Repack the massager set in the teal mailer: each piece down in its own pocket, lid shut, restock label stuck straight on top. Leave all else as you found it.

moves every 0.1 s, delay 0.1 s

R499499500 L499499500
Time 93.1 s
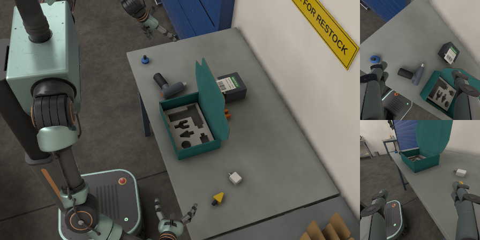C555 R497839389516536592598502482126t500425646i512574647m488574647e426773356 L480796575548587511576465445126t500575645i512426647m488426647e400693598

hold
L498499501500498499500
L498499502499496499500
L498500504497494498500
L498501506496491497500
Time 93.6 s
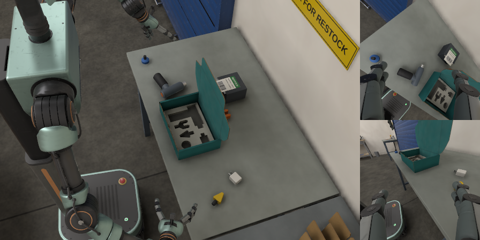C555 R497839389516536592598502482126t500425646i512574647m488574647e426773356 L480796576548587512578464448126t500575645i512426647m488426647e400693598

L497501507495488497500
L497501508495486496500
L497503509494483495500
L496504510492481495500
L495505510491479494500
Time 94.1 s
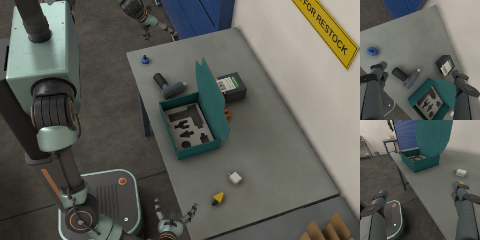C555 R497839389516536592598502482126t500425646i512574647m488574647e426773356 L480798580551585516585454475126t500575645i512426647m488426647e393701600

L494506509490478494500
L493507509490476494500
L493509508489474493500
L492511506488474493500
L491512505487473493500
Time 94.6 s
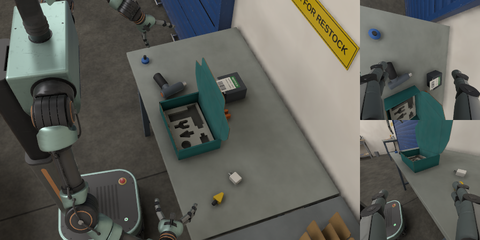C555 R497839389516536592598502482126t500425646i512574647m488574647e426773356 L477803585552582523579444523126t500575645i512426647m488426647e380720598

L491514503486472493500
L492515500486471493500
L492516497486471493500
L491516494485472494500
L491516491485473495500
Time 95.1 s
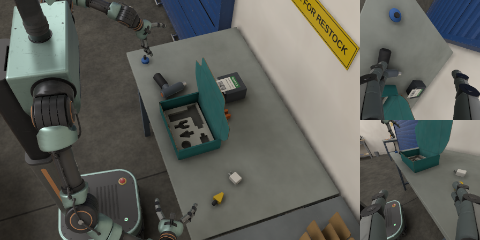C555 R497839389516536592598502482126t500425646i512574647m488574647e426773356 L473811586549583528545449573126t500575645i512426647m488426647e370741590

L493517489486473495500
L494517487486474495500
L494516485486474496500
L495515484487476496500
L496514482487478497500
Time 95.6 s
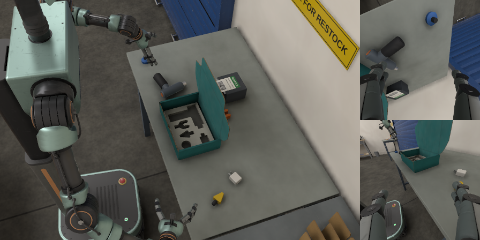C555 R497839389516536592598502482126t500425646i512574647m488574647e426773356 L470821579542587527498471596126t500575645i512426647m488426647e367761575

L497512482488480498500
L497511482489481498500
L498509483491483498500
L498508484492486499500
L498506486493489499500
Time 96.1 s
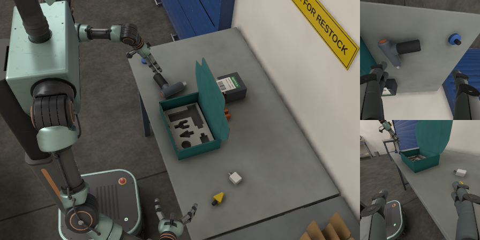C555 R497839389516536592598502482126t500425646i512574647m488574647e426773356 L469827569536590523463491592126t500575645i512426647m488426647e367773560

L499505489494490499500
L499503492495493499500
L499501494497496500500
L499500497498498500500
hold
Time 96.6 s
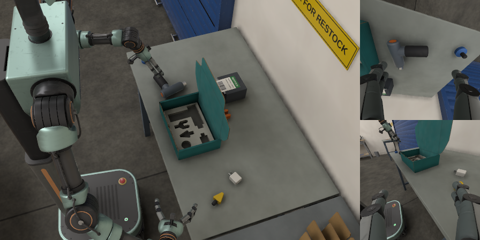C555 R497839389516536592598502482126t500425646i512574647m488574647e426773356 L468830564534592520450500587126t500575645i512426647m488426647e369778554

hold
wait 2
L498499500
L497499500
hold
hold
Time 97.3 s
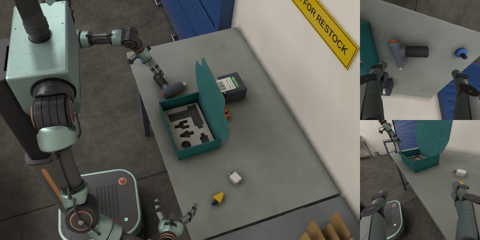C555 R497839389516536592598502482126t500425646i512574647m488574647e426773356 L468830564534592520450500587126t500575645i512426647m488426647e368777554

Rt500502500i500498500m500498500 L507504497499500499500t500497500i500503500m500503500
Rt500511500i500489500m500489500 L515508494498500497500t500489500i500511500m500511500
Rt500512500i500488500m500488500 L518510493t500488500i500512500m500512500
Rt500511499i500489499m500489499 L519510492499501498500t500489500i500511500m500511500
Rt500508499i500490499m500490499 L519511492t500492500i500511500m500511500
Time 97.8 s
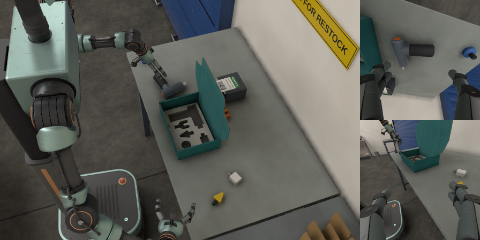C555 R497839389516536592598502482113t500434646i512564647m488564647e426773356 L473833562536591518450503586113t500566646i512435647m488435647e373781548

Rt500506500i500489500m500489500 L518511492500500500500t500494500i500511500m500511500
Rt500506500i500488500m500488500 L518510492502499501500t500495500i500511500m500511500
Rt500506500i500487500m500487500 L519510492503499502500t500494500i500511500m500511500
Rt500507500i500488500m500488500 L519510492503499503500t500493500i500511500m500511500
Rt500508500i500495500m500495500 L518510492504499503500t500492500i500504500m500504500
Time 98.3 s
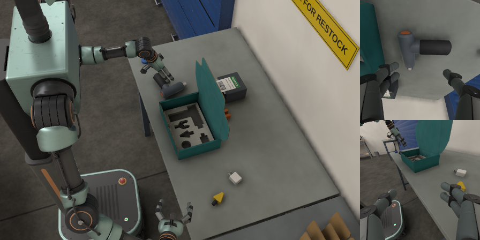C555 R497839389516536592598502482086t500445646i512548647m488548647e426773356 L484839557535591520450501586088t500556646i512451647m488451647e385787535

Rt500508500i500495500m500495500 L517510492504499503500t500492500i500504500m500504500
Rt500509500i500496500m500496500 L516510493505498504500t500491500i500503500m500503500
Rt500509500 L512510495505498505500t500500499
Rt500501500i500497500m500497500 L508509496505499505500t500492499i500511499m500511499
Rt500510499i500489499m500489499 L504505498t500498500i500501500m500501500
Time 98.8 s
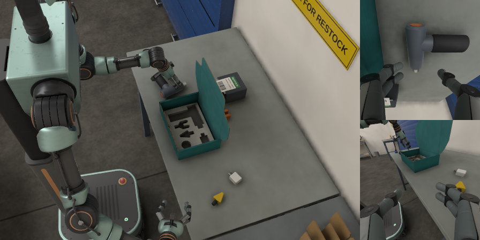C555 R497840389516536592598502482066t500457646i512539647m488539647e426773356 L493845553528592528448490585069t500545646i512458647m488458647e399789523

Rt500502500i500498500m500498500 L500501500501500501500t500497500i500501500m500501500
Rt500511499i500494499m500494499 Li500496500m500496500
Rt500499500i500505500m500505500 Li500497500m500497500
hold
hold
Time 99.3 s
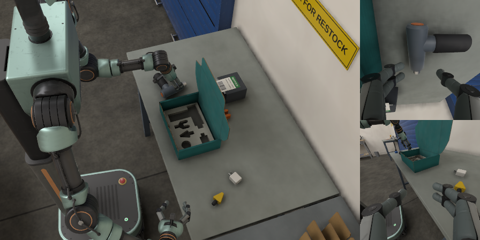C555 R497839389516536592598502482051t500465645i512533646m488533646e426773356 L495847553525592531448486584065t500542646i512460647m488460647e402789521

hold
hold
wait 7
R498498501
hold
hold
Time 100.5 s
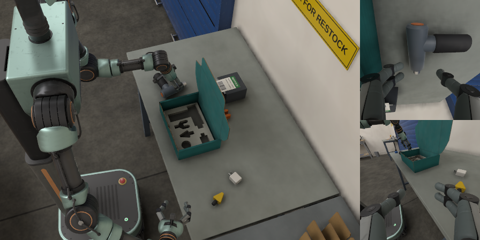C555 R497839389516536592598502482060t500461645i512538646m488538646e426773356 L495847553525592531448486584066t500542646i512459647m488459647e402789521

hold
L499509500
L500519499500500499500
L500523499
L499523500t500496500i500504500m500504500
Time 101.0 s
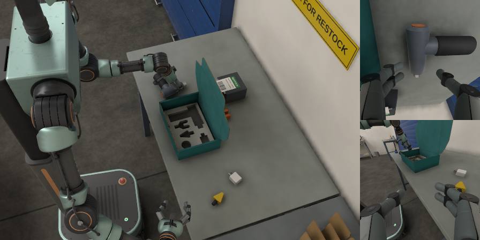C555 R497839389516536592598502482060t500461645i512538646m488538646e425773356 L495851553525592531448486584066t500542646i512459647m488459647e402789521

L499519501t500488500i500512500m500512500
L499515501t500488500i500512500m500512500
L499508501t500488500i500512500m500512500
Lt500488500i500512500m500512500
Lt500496499i500503499m500503499
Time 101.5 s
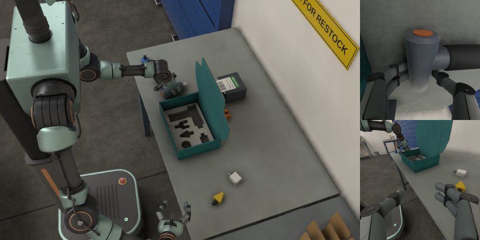C555 R497839389516536592598502482060t500461645i512538646m488538646e425773356 L495861552526592531448486584043t500531646i512470647m488470647e404788521

Lt500487496i500508497m500510497
Lt500477491i500516494m500517494
Lt500474489i500519493m500521493
Lt500473489i500521494m500522493
Lt500474490
L499498500
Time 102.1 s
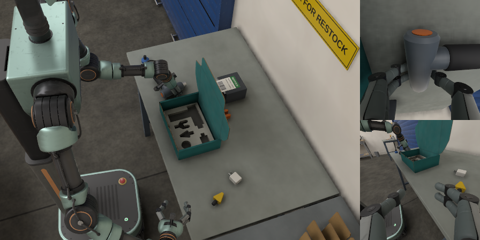C555 R497839389516536592598502482060t500461645i512538646m488538646e425773356 L495861553526592531448486584036t500527645i512474646m488473646e404788521

hold
L500498500
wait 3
R496493511500497496500t500497500i500503500m500503500 L499488500499499501500
R494487522501494492500 L498476499496497501500
R491482533501490486500 L497465494489492503500
R489478541502486481500 L496458487482486505500
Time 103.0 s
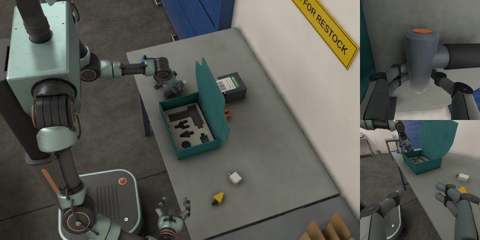C555 R496837393514534593599496487063t500459645i512540646m488540646e423773356 L495856552524593529446488584036t500527645i512474647m488473646e403788522

R489476546503483477500 L496456479477481506500
R489475548504482474500 L494459473473479506500
R490475548505482473500 L494463470471478507500
R489474548507482472500 L494467468471478509500
R489474548508482472500 L494472467471479510500
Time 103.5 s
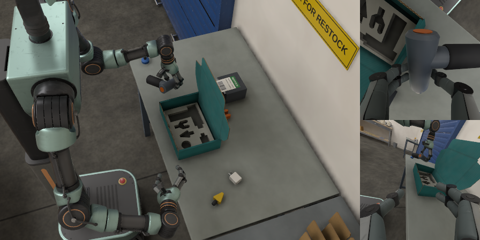C555 R490824418498526596587454515065t500459645i512541646m488541646e418778361 L492835539511599491421514560036t500527645i512474647m488473646e408787530

R489474548509483472500 L493475465471479511500
R489475547509486475500 L494479465471480512500
R489475546509488479500 L494482463470481513500
R489478540507491484500 L494485462470482515500
R491481534505494488500 L494488460470483517500
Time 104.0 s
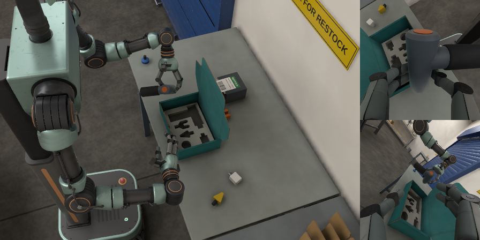C555 R484810444480516597549416524065t500459645i512541646m488541646e419785377 L489823519505583444403516516036t500527645i512474647m488473646e409785537

R493486525503496493500 L494491457470485517500
R495491515501498497500 L494495456470486517500
R497495507 L495498453469488518500
L495500452470490517500
L496502454473492514500
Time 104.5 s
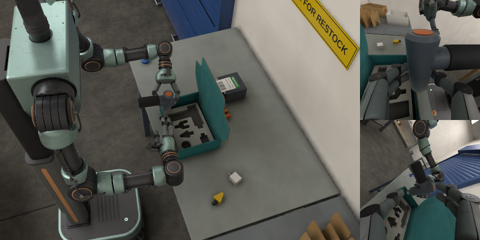C555 R481804457475515596536410523065t500459645i512541646m488541646e418788387 L487819495504542409402484488036t500527645i512474646m488473646e406787532

L496503459478495510500
R499499500500500499500 L497502469484497507500
L498501481490498504500
L499500491495498502500
hold
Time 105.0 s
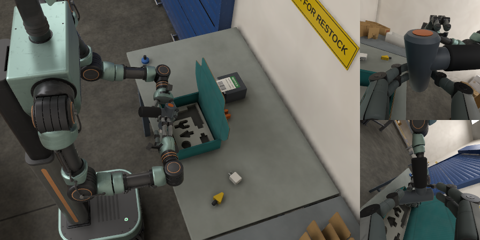C555 R482804457475515596535409523065t500459645i512541646m488541646e418788387 L486820475509507401408463489036t500527645i512474646m488473646e407788521

hold
L499498500
hold
hold
hold
R496501511499500501500
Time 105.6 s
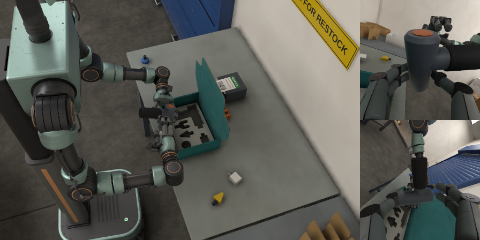C555 R482804457475515596535409523065t500459645i512541646m488541646e418788387 L486820474510506401408462489036t500527645i512474646m488473646e407788520

R494503522498500501500
R492503527
R492503528499500500500t500504500i500496500m500496500
R493503524499500500500t500512500i500488500m500488500
R494502518
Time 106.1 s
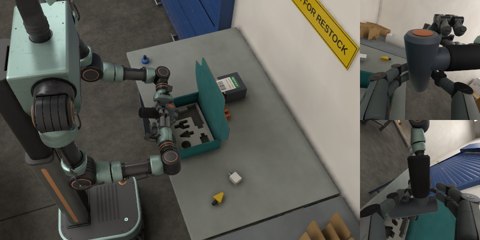C555 R479806469475516595537410525062t500460645i512539646m488539646e415789398 L486820475509506401408462489036t500527645i512474646m488473646e407788520

R496501510t500512500i500488500m500488500
Rt500512500i500489500m500489500
Rt500502500i500499500m500499500
Rt500511497i500493498m500492498
Rt500521492i500485495m500485495
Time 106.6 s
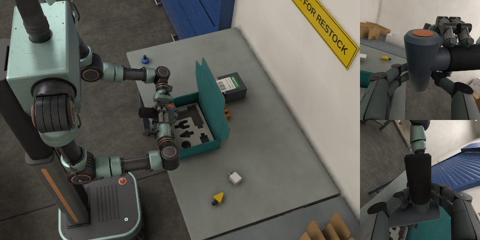C555 R478807473475517595537410525041t500471646i512529647m488529647e414789403 L486820475509506401408462489036t500527645i512474646m488473646e407788520

Rt500525490i500480494m500480494
hold
Rt500526490i500478494m500478494
R498500499
hold
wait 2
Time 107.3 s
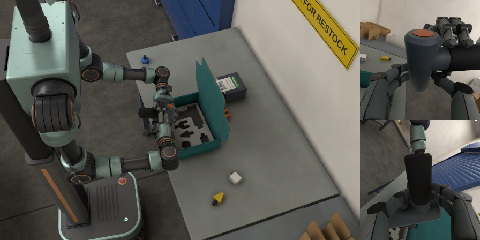C555 R478807473475517595537410525037t500473645i512528646m488528646e414789403 L486820474510506401408462489037t500527645i512474646m488473646e407788520

L499499500t500486496i500511497m500511497
Lt500499500i500501500m500501500
R499499499 Lt500501500i500499500m500499500
Lt500503500i500497500m500498500
Lt500503500i500497500m500497500
Lt500508500i500491500m500492500
Lm500493500
Lt500506500
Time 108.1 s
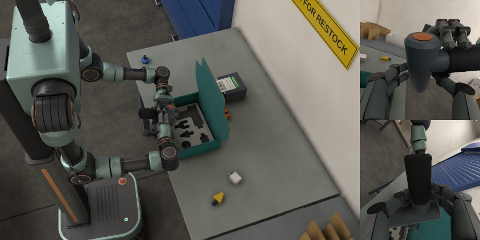C555 R478807472475517595537411526037t500473645i512527646m488527646e414789403 L486820474509506401408462489046t500532645i512469647m488468647e407788520

Lt500504500
Lt500504500
L497499506t500504500
L496498517t500505500
L496497526
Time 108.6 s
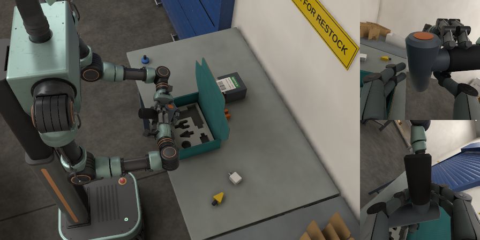C555 R478807472475517595537411525037t500473645i512527646m488527646e414789403 L486820475509506401408462489056t500536645i512463647m488463647e407788521

L496497531501500500500t500502500
L496497532508498501500t500499500
L495495533519494502500
L494495533528490504500
L494495533531488506500t500499500
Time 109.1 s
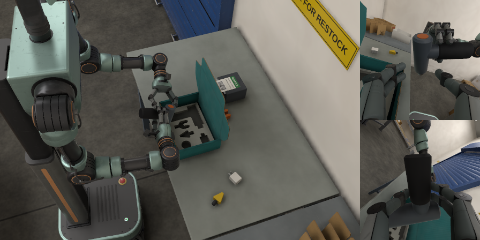C555 R478807473475517595537411525037t500473645i512527646m488527646e414789403 L484819492513521403410463480059t500539645i512463647m488463647e401788532

L495495534532486507500
L497495533531484506500
L498495532529482506500
L497496533529480505500
L496497534528478504500
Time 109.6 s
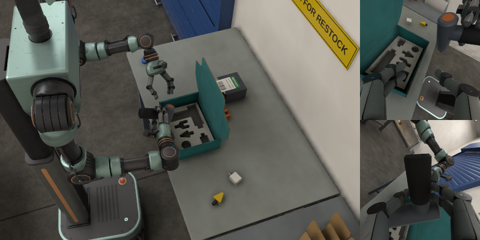C555 R478807473475517595537411525037t500473645i512527646m488527646e414789403 L483818512531572438426477437058t500539645i512463647m488463647e386786540

L496497535527476503500
L496497539525474501500
L496498542523473500500
L496499543518475501500
L497500540511480501500
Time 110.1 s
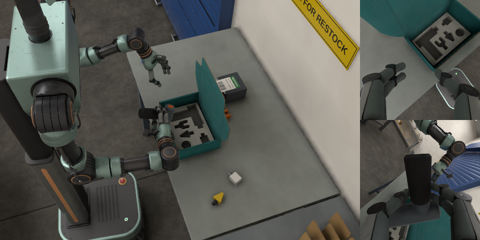C555 R478807472475517595537410525037t500473645i512527646m488527646e414789403 L482817534543590496464513408058t500538645i512463647m488463647e381788529

L498501533505486501500
L498500525500491502500
L498499515498495502500
hold
hold
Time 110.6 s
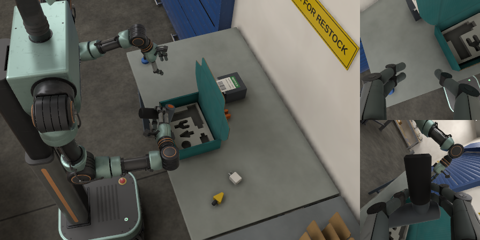C555 R478807473475517595537411525037t500473645i512527646m488527646e414789403 L481817551539591514487520403058t500538645i512463647m488463647e382786539

hold
hold
hold
L499500499
hold
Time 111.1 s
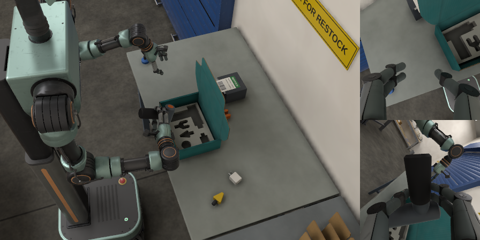C555 R478807472475517595537410525037t500473645i512527646m488527646e414789403 L481817551538591514487520403058t500538645i512463647m488463647e382786539

hold
hold
B501502504
B506510515
L499500500 B512520531
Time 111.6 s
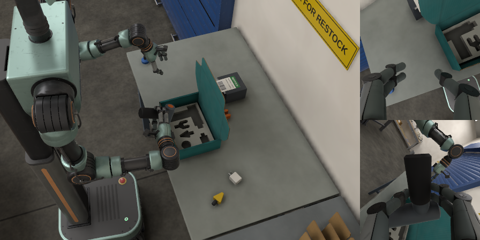C555 R478807473474517595536410526037t500473645i512527646m488527646e414789403 L480817552538591514488520403058t500538645i512463647m488463647e382786539

B517530546
B520537557
B522544566
B523545568
B523544567
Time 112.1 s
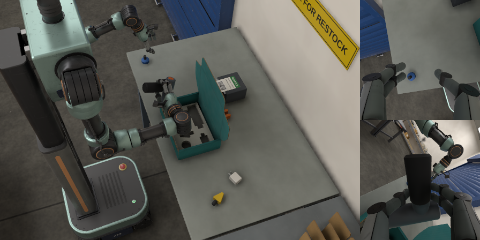C555 R479807514456517588531411533037t500473645i512527646m488527646e429789428 L465818591534591521508520402058t500538645i512463647m488463647e372786556

B521539561
B517533552
B513525540
B509516526
hold
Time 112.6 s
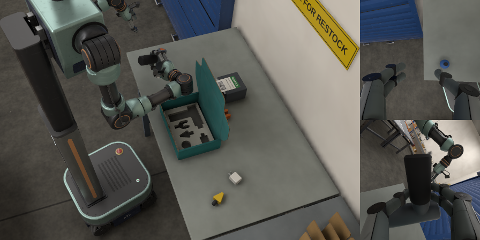C555 R471807552439517577523411538037t500473645i512527646m488527646e440789460 L442818625530591528527520406058t500538645i512463647m488463647e357786572

hold
hold
L500498497500500500500
hold
hold
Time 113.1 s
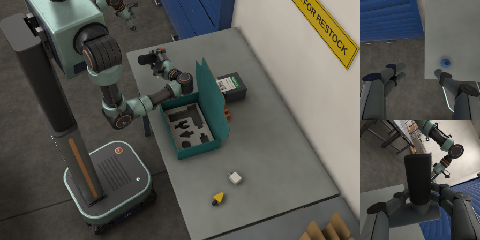C555 R471807551438517577523410538037t500473645i512527646m488527646e441789462 L442817624530591528527520406058t500538645i512463647m488463647e356786573

hold
hold
L499498498
hold
R501500497499500498500
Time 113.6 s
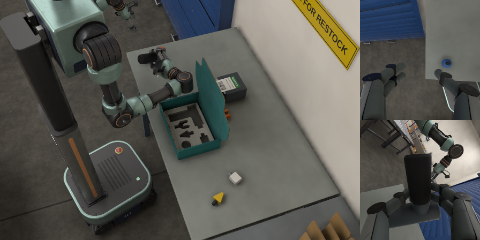C555 R471807552438517577523410538037t500473645i512527646m488527646e441789463 L442817625530591528527520406058t500538645i512463647m488463647e356786574

R506502491495502493500
R512505483490504486500
R519509474485505479500
R523513469481506474500
R525517468479506471500
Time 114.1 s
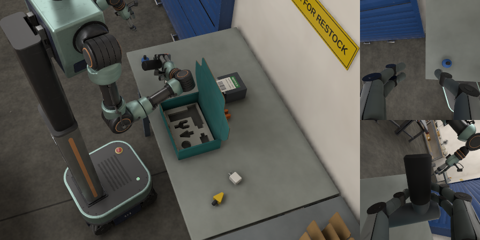C555 R478811544450544575504415553037t500473645i512527646m488527646e441789456 L442818625530591528527520406058t500538645i512463647m488463647e356786574

R525520468478506470500
R525523468477506471500
R524526469477505472500
R525530468476505472500
R525531468477504474500
